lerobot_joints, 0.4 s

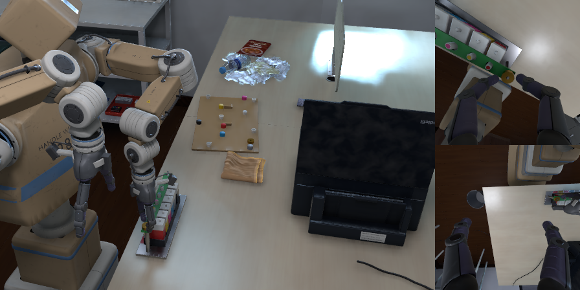R joints 153 36 -113 125 -75 49 85, 280 -249 385, 0 0 -100, 0 100 0, 126, tips 0 -74 146, 0 74 147. L joints 97 -9 -107 102 -71 2 -30, 274 17 116, 0 -1 -100, 63 -78 0, 30, tips 0 24 146, 0 -23 147. Torso joints 500. Base. Camera 714 -1018 1094, -19 82 -55, 97 25 2
{"right_j1.pos": 153.2, "right_j2.pos": 36.0, "right_j3.pos": -112.6, "right_j4.pos": 125.1, "right_j5.pos": -75.2, "right_j6.pos": 49.1, "right_j7.pos": 85.5, "right_grip.pos": 100, "right_thumb_x.pos": 0.0, "right_thumb_y.pos": -74.4, "right_thumb_z.pos": 146.1, "right_index_x.pos": 0.0, "right_index_y.pos": 73.7, "right_index_z.pos": 146.7, "left_j1.pos": 97.2, "left_j2.pos": -9.0, "left_j3.pos": -106.5, "left_j4.pos": 102.4, "left_j5.pos": -71.3, "left_j6.pos": 1.9, "left_j7.pos": -30.4, "left_grip.pos": 24, "left_thumb_x.pos": 0.0, "left_thumb_y.pos": 23.7, "left_thumb_z.pos": 145.9, "left_index_x.pos": 0.0, "left_index_y.pos": -23.3, "left_index_z.pos": 146.6, "t1.pos": 499.5, "forward.pos": 0.0, "left.pos": 0.0, "turn_left.pos": 0.0}

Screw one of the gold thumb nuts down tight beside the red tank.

{"right_j1.pos": 153.2, "right_j2.pos": 36.0, "right_j3.pos": -112.6, "right_j4.pos": 125.1, "right_j5.pos": -75.2, "right_j6.pos": 49.1, "right_j7.pos": 85.5, "right_grip.pos": 100, "right_thumb_x.pos": 0.0, "right_thumb_y.pos": -74.4, "right_thumb_z.pos": 146.1, "right_index_x.pos": 0.0, "right_index_y.pos": 73.6, "right_index_z.pos": 146.8, "left_j1.pos": 95.7, "left_j2.pos": -9.2, "left_j3.pos": -106.3, "left_j4.pos": 101.5, "left_j5.pos": -72.2, "left_j6.pos": 0.8, "left_j7.pos": 1.9, "left_grip.pos": 24, "left_thumb_x.pos": 0.0, "left_thumb_y.pos": 23.0, "left_thumb_z.pos": 145.9, "left_index_x.pos": 0.0, "left_index_y.pos": -23.1, "left_index_z.pos": 146.5, "t1.pos": 499.6, "forward.pos": 0.0, "left.pos": -0.1, "turn_left.pos": 0.0}
